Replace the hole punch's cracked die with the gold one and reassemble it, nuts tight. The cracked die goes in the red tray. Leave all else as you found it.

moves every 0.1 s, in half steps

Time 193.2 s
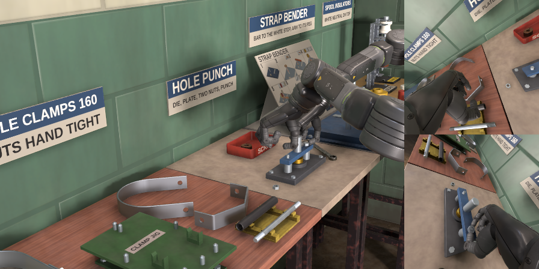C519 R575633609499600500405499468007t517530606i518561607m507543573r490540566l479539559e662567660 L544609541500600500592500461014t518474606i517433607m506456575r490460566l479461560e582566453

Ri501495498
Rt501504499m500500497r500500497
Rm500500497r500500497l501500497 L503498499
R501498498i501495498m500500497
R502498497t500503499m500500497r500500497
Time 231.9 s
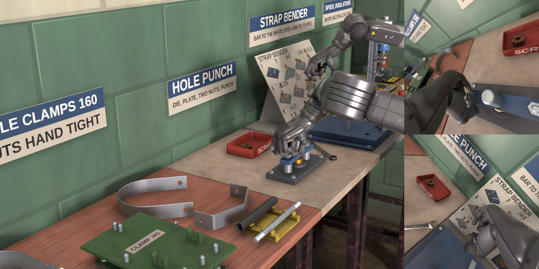C519 R601599674500600500408500538013t517527606i517567608m506544574r491540566l479539559e699571669 L558632583500600500600500502005t518468605i519440607m507456571r490460563l479461557e576566503

L498500499501620498500m500500497l501500498e478524398
L498500499500612500500m500500497r500500497l500500498e486522415
L498500499502602501500t501490495i502510495m500500497r500500497l500500498e492520435
L498500499502592501500
L498500499501588498500m500500497r500499498l500499498
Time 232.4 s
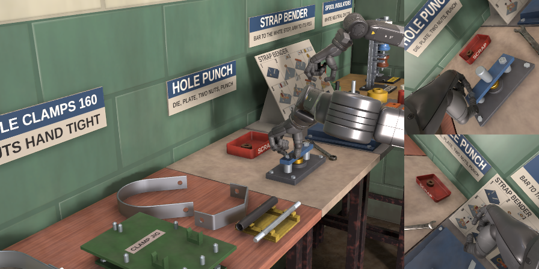C519 R600598674500600500408500538013t517527606i517567608m506544574r491540566l479539559e699571669 L557632584500600499553500415004t518468606i518440607m507456566r490460559l479460554e573572485

L498500499501586498500
L498500499503576499500t500495497i501506497m500500499
L498500499503560499500t500499500i500501500m500500501r500501501l500501501
L498500499501526498500t500501500i500499500m500500502
L499500497500476500500t500502500i500498500e504474498
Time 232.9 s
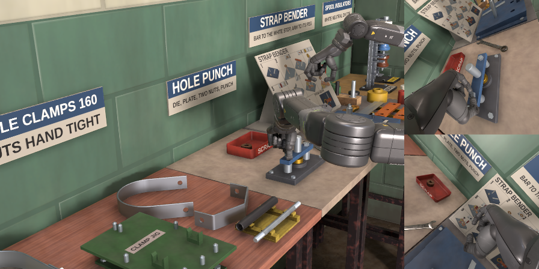C519 R600599674500600500408500538013t517527606i517567608m506544574r491540566l479539559e699571669 L557632584500600500501500400005t519468606i518440608m507456565r491460558l479460553e571582484

L501500496500436500500t500503500i500498500
L503496495500418500500t499503500i499497500
L502496497501416498500t499503500i499497500e510458518
L502496497502416501500e506476528
L502500497500410500500i500498500m500500503r500500503l500500502
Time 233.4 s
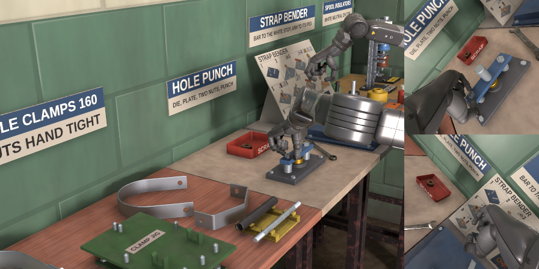C519 R601599674500600500408500538013t517527606i517567608m506544574r491540566l479539559e699571669 L557632584500600500560500420011t518472606i518436608m507456566r491460559l478461553e573571485

L502498497500398500500i500498500m500500505
L504498498500386500500m500500506r500500503l500499504e517470592
L504496498500380500500m499500505r500500502l500500503
L504496498500378500500r500500502l500500503
L505500496500378500500r500500502e530504612
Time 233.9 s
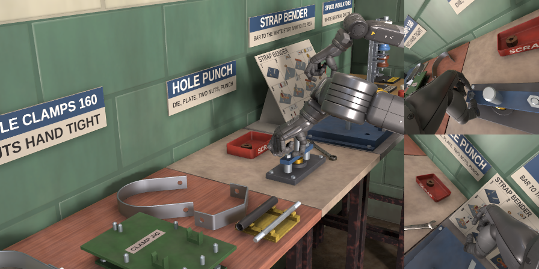C519 R601599674500600500408500538013t517527606i517567608m506544574r491540566l479539559e699571669 L557632583500600500600500492012t518472606i518434608m506456573r491461563l478460558e577566506

L505500496498394499500t500495500i500505500m500500501r499499503l501500502
L504498498498424499500
L504500498498456499500i501505500
Lt500502500
L501498496500520500500t500500499i500502499m500500499l500500499
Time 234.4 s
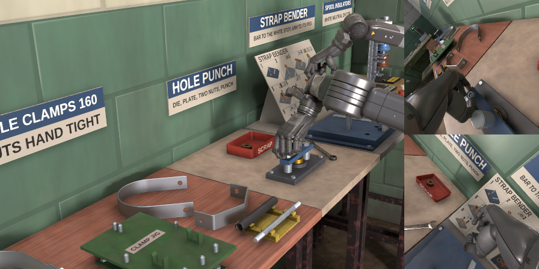C519 R600599674500600500408500538013t517527606i517567608m506544574r491540566l479539559e699571669 L558632583500600500582500557006t517469607i518438608m506457574r490460566l479461560e581569520

L498498496500570500500t501496497i501505497m500500497r500500497l500500497e483484449
L498498496501606498500t501489496i502510495
L499498497500620500500t501489496m500500497r500500497e473490399
L499496497501620498500t500489496i501509496m500500497r500500497l501499498
L499498497500622500500i501509496m500500497l501499498e478516395
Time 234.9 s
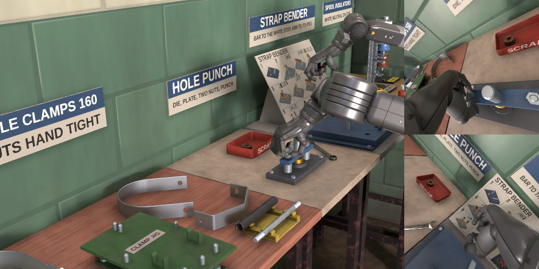C519 R600599674500600500408500538013t517527606i517567608m506544574r491540566l479539559e699571669 L557632583500600499599500489004t518468606i519441607m506456571r490460563l479460557e576567500

L498498499503614499500i501510495m500500497r500500497l501499498
L498498499503604499500m500500497r500499497l500500498e490518427
L498498499503594499500m500500497l500500498
L498498499502588501500
L498498499503586499500m500500497r500499498l500499498
